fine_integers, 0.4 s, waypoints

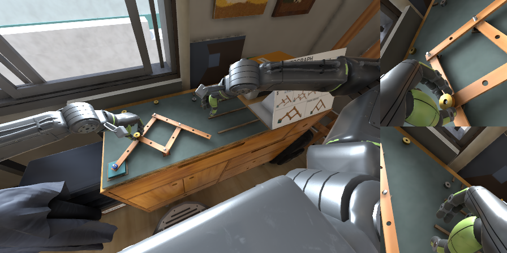R 417 -238 136, 0 0 -100, 100 -1 0, 30, tips 15 24 124, 24 69 126, 6 69 125, -10 41 66, -21 39 59. L 464 69 56, -1 1 -100, -69 72 1, 18, tips 16 -29 124, 24 -61 125, 6 -62 126, -10 -40 61, -21 -40 55. Base. Head -21 51. Camera 93 -28 495, 59 -23 -78, -36 -93 0
41686,-23798,13572,22303,22096,29,2978,1520,2433,12421,2379,6919,12572,646,6903,12529,-969,4053,6563,-2090,3862,5943,46351,6888,5613,11717,-29118,-222,1789,1649,-2865,12430,2375,-6126,12507,599,-6182,12567,-963,-3989,6080,-2067,-3998,5468,0,0,0,-3724,8901

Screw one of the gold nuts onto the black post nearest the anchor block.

41678,-23840,13625,22303,22099,35,2968,1537,2356,12434,2380,6909,12577,648,6895,12530,-973,4057,6581,-2148,3919,5851,46351,6888,5613,3222,-31164,-37,391,1444,-4072,12041,2294,-5607,12330,604,-5485,12271,-958,-4078,5702,-2112,-4095,5132,-6,-31,0,-3704,8906
